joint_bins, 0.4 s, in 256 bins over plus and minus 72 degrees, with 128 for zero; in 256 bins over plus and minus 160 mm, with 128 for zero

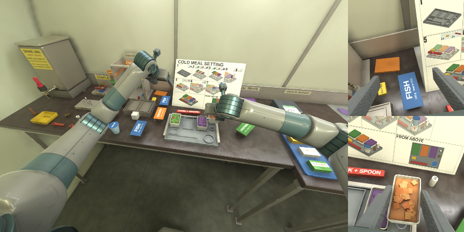R joints 75 32 -78 120 -145 94 80, 685 -112 100, 71 -1 -70, -1 -100 0, 55. L joints 62 25 -37 95 -147 92 32, 823 197 174, 70 -7 -71, -10 -100 0, 102. Torso joints 690. Base. Camera 140 14 542, 73 12 -67, 17 -99 0

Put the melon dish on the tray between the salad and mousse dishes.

131 107 119 116 125 132 138 101 128 128 128 128 128 128 128 203 128 128 128 128
